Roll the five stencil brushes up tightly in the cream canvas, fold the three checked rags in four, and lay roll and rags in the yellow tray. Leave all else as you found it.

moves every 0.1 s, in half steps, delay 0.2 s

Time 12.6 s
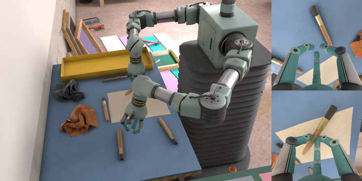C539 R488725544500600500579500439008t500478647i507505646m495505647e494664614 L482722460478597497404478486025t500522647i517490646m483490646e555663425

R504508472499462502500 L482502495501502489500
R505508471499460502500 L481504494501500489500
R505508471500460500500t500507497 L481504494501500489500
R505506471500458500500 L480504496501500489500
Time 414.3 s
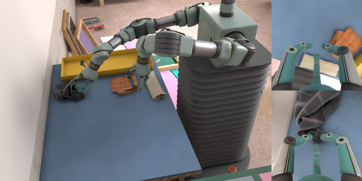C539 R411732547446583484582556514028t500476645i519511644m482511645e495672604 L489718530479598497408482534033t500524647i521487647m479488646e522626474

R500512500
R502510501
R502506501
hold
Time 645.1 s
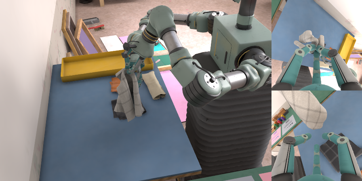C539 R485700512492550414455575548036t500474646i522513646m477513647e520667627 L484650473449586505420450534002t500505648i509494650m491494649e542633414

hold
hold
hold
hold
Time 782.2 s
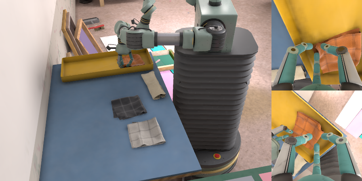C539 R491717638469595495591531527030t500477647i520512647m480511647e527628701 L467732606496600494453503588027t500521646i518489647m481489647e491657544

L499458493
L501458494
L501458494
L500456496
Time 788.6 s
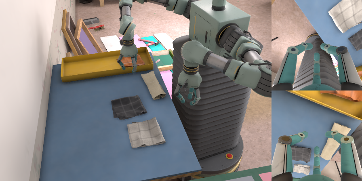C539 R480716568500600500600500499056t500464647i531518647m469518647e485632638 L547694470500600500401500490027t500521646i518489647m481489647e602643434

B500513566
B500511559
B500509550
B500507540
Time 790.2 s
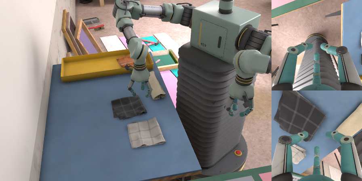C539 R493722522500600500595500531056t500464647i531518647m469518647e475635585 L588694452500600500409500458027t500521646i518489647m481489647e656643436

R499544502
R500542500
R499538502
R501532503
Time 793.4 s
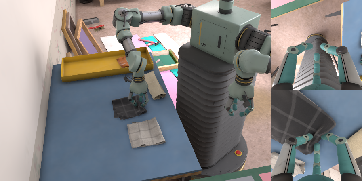C539 R490738521500600500595500532026t500478647i519511647m484510647e474647582 L588694452500600500409500458027t500521646i518489647m481489647e656643436

R496504503t500505500i495496499m505496499
R495504502t500505500i495496500m504497500
R495504502t500499500i495496500m504497500
R495504502i495496499m505496499
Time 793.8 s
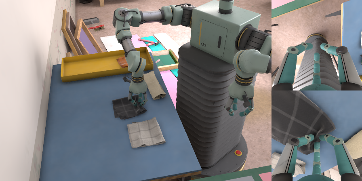C539 R489738521500600500595500532014t500483647i513509647m490507647e474647582 L588694452500600500409500458027t500521646i518489647m481489647e656643436

R495504502t500499500i493495499m506495499
Rm502498499
R496504503t500505498i493496496m507496496
Rt500512495i485492490m515492490
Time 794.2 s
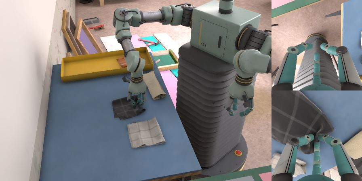C539 R489738520500600500595500532010t500483647i511506648m492505648e474647582 L588694452500600500409500458027t500521646i518489647m481489647e656643436

R498502504t500518492i478488485m522488485
Rt500517492i477488485m523488485
R500502504i478489485
R501504503t500515492m522487485
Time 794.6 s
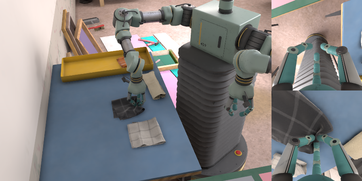C539 R488738520500600500595500532006t500486646i510504647m493504647e474647582 L588694452500600500409500458027t500521646i518489647m481489647e656643436

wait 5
R498494504
R498488504499502502500
R495478504
R495468504498502504500
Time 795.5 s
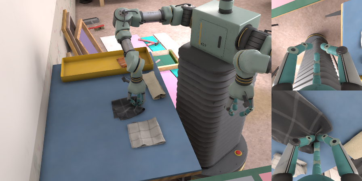C539 R488738520500600500595500532005t500486646i510504647m493504647e474647582 L588694452500600500409500458027t500521646i518489647m481489647e656643436

R495458504498502504500
R495452504500504504500
R491450504500504504500
R490450506500504504500
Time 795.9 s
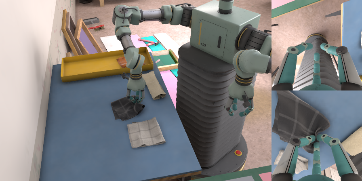C539 R487732521498600499595502531003t500487646i510502647m494503646e474644583 L588694452500600500409500458027t500521646i518489647m481489647e656643436

R489452508500504504500
R490452510500504504500
R489452512499504506500
R488454514
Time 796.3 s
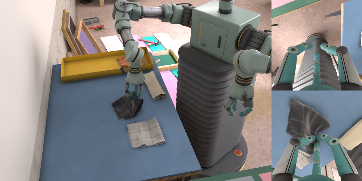C539 R485723521495600499596505528003t500487646i510502647m494503646e474638585 L588694452500600500409500458027t500521646i518489647m481489647e656643436

R485454515497504505500
R485454515498504504500
R485454515500504504500
R485454515500504504500
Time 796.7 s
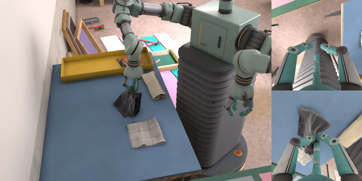C539 R483715523492600498596508526003t500487646i510502647m494503646e475633589 L588694452500600500409500458027t500521646i518489647m481489647e656643436

R485454515499504506500
R485454515
R488460514498504504500
R489466512498504504500
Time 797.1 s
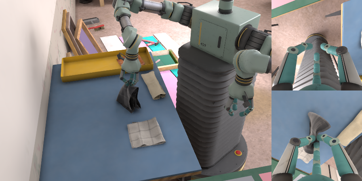C539 R480708525489599498597511524003t500487646i510502647m494503646e476628592 L588694452500600500409500458027t500521646i518489647m481489647e656643436

R492472510
R494478506
R497488505
hold
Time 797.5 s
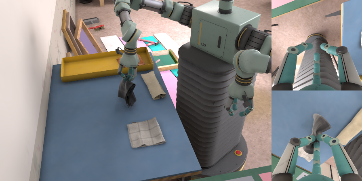C539 R478702527487599498597513522003t500487646i510502647m494503646e477624596 L588694452500600500409500458027t500521646i518489647m481489647e656643436

hold
hold
hold
hold
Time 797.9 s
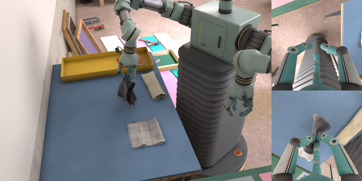C539 R477701527487599498597513522003t500487646i510502647m494503646e477623596 L588694452500600500409500458027t500521646i518489647m481489647e656643436

hold
hold
hold
hold
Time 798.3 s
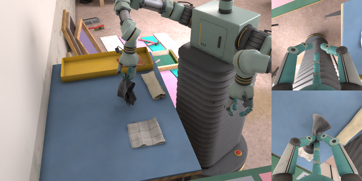C539 R477701527487599498597513522003t500487646i510502647m494503646e477623596 L588694452500600500409500458027t500521646i518489647m481489647e656643436

hold
hold
hold
hold
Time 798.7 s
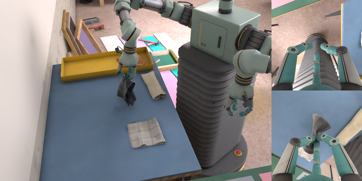C539 R477701527487599498597513522003t500487646i510502647m494503646e477623596 L588694452500600500409500458027t500521646i518489647m481489647e656643436

hold
hold
R494494511499500502500
R487490520
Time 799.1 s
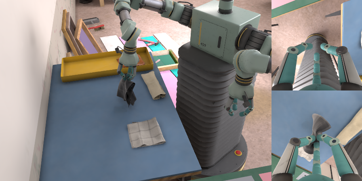C539 R477701527487599498597513522003t500487646i510502647m494503646e477623596 L588694452500600500409500458027t500521646i518489647m481489647e656643436

R473486533500500504500
R464484544500500504500
R455482553499500506500e501492548
R450478557499500506500e503488557
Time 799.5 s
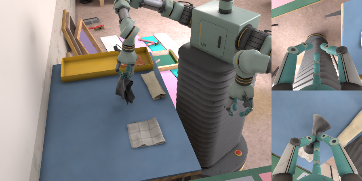C539 R474700531485599497596515522003t500487646i510502647m494503646e477623599 L588694452500600500409500458027t500521646i518489647m481489647e656643436

R448476558499500506500
R448476561499500506500
R448478561501500507500
R448478561501500507500
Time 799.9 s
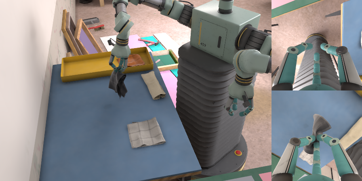C539 R465696540482598497596518522003t500487646i510502647m494503646e477621610 L588694452500600500409500458027t500521646i518489647m481489647e656643436

R448478561501500507500
R447478560499500506500
R447480560499500506500e502520554
R448484561e502526551
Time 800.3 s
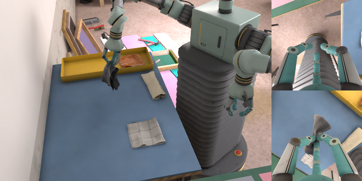C539 R456693551478597497595522522003t500487646i510502647m494503646e478621620 L588694452500600500409500458027t500521646i518489647m481489647e656643436

R447490562500500504500e501528548
R447494562e500532546
R446496561500502504500
R447498562
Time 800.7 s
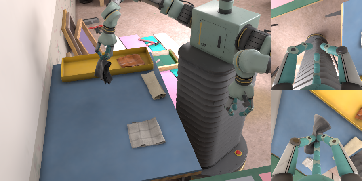C539 R446690562475597496594525522003t500487646i510502647m494503646e479625631 L588694452500600500409500458027t500521646i518489647m481489647e656643436

R447498562
R447498562501500503500
R447498560500500504500e503530531
R447498560
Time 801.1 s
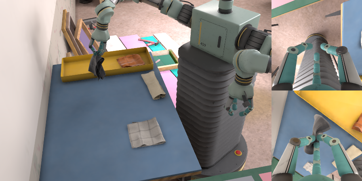C539 R436690573474596496594526521003t500487646i510502647m494503646e480629639 L588694452500600500409500458027t500521646i518489647m481489647e656643436

R447498562
R447496562501500503500
R447496562
R448496561500500504500
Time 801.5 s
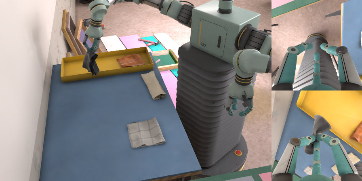C539 R427690582473596496594528521003t500487646i510502647m494503646e481634644 L588694452500600500409500458027t500521646i518489647m481489647e656643436

R448496561
R448498561
R448498561498500504500
R448498561
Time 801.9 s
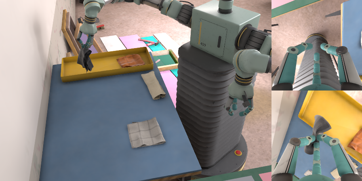C539 R416690594471596496593529521003t500487646i510502647m494503646e482636648 L588694452500600500409500458027t500521646i518489647m481489647e656643436

R448502561500500504500
R451506560500500504500
R459522558501500507500
R473538554
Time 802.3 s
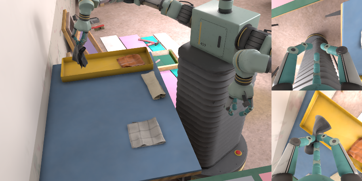C539 R406691605470595495593531521003t500487646i510502647m494503646e482638649 L588694452500600500409500458027t500521646i518489647m481489647e656643436

R497552544499500506500
R520560534
R540560522500500504500
R553556515
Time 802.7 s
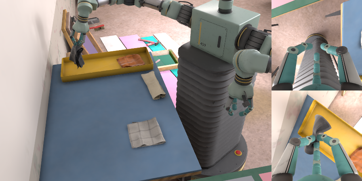C539 R402698614467594495592534521003t500487646i510502647m494503646e483643652 L588694452500600500409500458027t500521646i518489647m481489647e656643436

R561550513
R565546511
R559540509
R551534507
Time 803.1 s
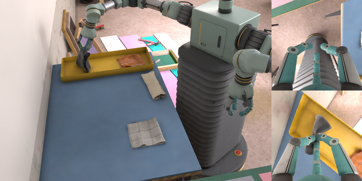C539 R411709617465594495591535521003t500487646i510502647m494503646e488649661 L588694452500600500409500458027t500521646i518489647m481489647e656643436

R540524506
R531516506
R519508503498500499500
hold
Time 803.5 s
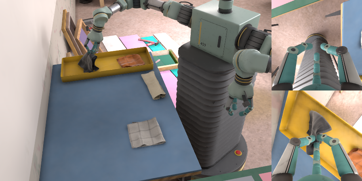C539 R419715619465594495591535521003t500487646i510502647m494503646e493654667 L588694452500600500409500458027t500521646i518489647m481489647e656643436

R504498500
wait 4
R504494497
hold
hold
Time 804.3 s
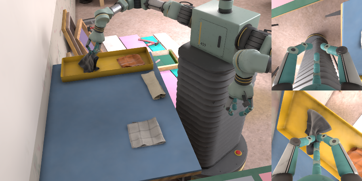C539 R421716619466594494591535521003t500487646i510502647m494503646e494655669 L588694452500600500409500458027t500521646i518489647m481489647e656643436

hold
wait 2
R508500502
R514502503
R522504505
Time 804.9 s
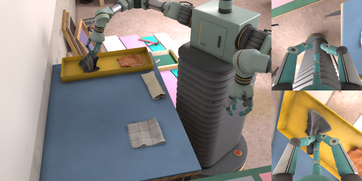C539 R421716618466594494591535521003t500487646i510502647m494503646e494655669 L588694452500600500409500458027t500521646i518489647m481489647e656643436

R529506505
R534508505
R537510507501498498500
R540510506
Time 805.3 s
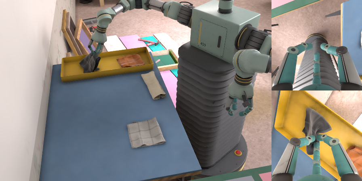C539 R425717619466594494591535521003t500487646i510502647m494503646e496656671 L588694452500600500409500458027t500521646i518489647m481489647e656643436

R540512506
R538514505
R537516507
R537518507
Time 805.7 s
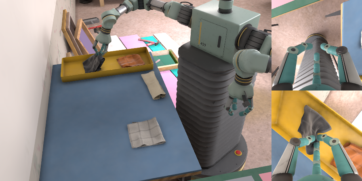C539 R432720620466594494592534522003t500487646i510502647m494503646e499659674 L588694452500600500409500458027t500521646i518489647m481489647e656643436

R536520506
R536520506
R534522505
R533524507
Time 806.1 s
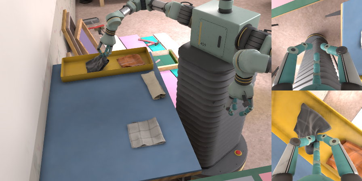C539 R438724621466594494592534522003t500487646i510502647m494503646e503662677 L588694452500600500409500458027t500521646i518489647m481489647e656643436

R531526506
R529528505
R527528505
R523526504
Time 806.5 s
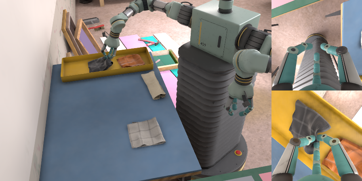C539 R443729622466594494592534522003t500487646i510502647m494503646e506663680 L588694452500600500409500458027t500521646i518489647m481489647e656643436

R520522504
R515516501
R512510502e496494498
hold
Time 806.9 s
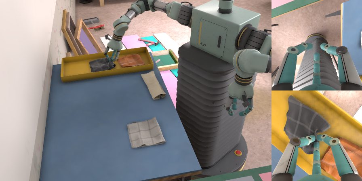C539 R447734623466594494592534522003t500487646i510502647m494503646e508665681 L588694452500600500409500458027t500521646i518489647m481489647e656643436

R504500500
R502498501
R502498501
hold
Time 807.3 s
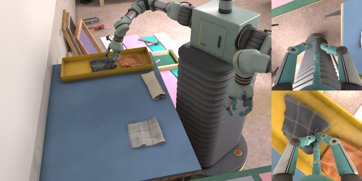C539 R448735623466594494592534522003t500487646i510502647m494503646e508664681 L588694452500600500409500458027t500521646i518489647m481489647e656643436

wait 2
Rt500511493i480493487m517490487
Rt500502497i493500494m504498494
Rt500491500i507508499m489507499
Rt500487502i513511501m484510501
Rt500487502i515511502m483510502
Rt500494501i509506501m490506501
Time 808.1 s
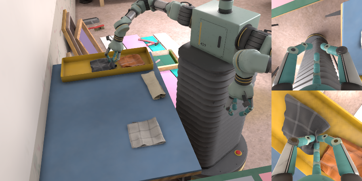C539 R448735623466594494592534522012t500483645i511505645m490506644e509664682 L588694452500600500409500458027t500521646i518489647m481489647e656643436

Rm496502500
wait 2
R504498502i499500500
hold
R505498503
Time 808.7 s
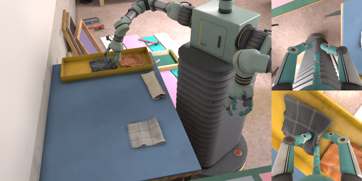C539 R448735623466594494592534522037t500474646i523513646m477513646e509664682 L588694452500600500409500458027t500521646i518489647m481489647e656643436

R505498503
hold
R504498502
R504498502
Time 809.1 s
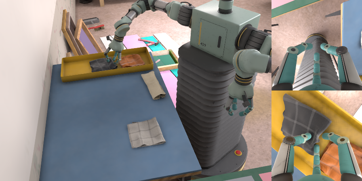C539 R448735623466594494592534522036t500474646i522513646m477513646e509664682 L588694452500600500409500458027t500521646i518489647m481489647e656643436

hold
R504498502
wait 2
R506496501
R512492502
R519486503
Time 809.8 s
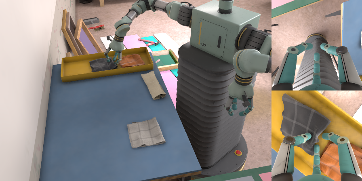C539 R449735624466594494592534522036t500474646i522513646m477513646e510664682 L588694452500600500409500458027t500521646i518489647m481489647e656643436

R522480505
R523474504
R522468501
R521466500
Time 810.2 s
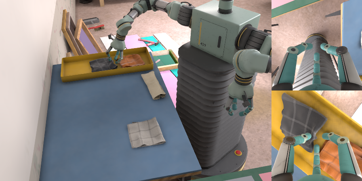C539 R452733624466594494592534521036t500474646i522513646m477513646e512665683 L588694452500600500409500458027t500521646i518489647m481489647e656643436

R521464500
R518462496
R515462494
R510462490
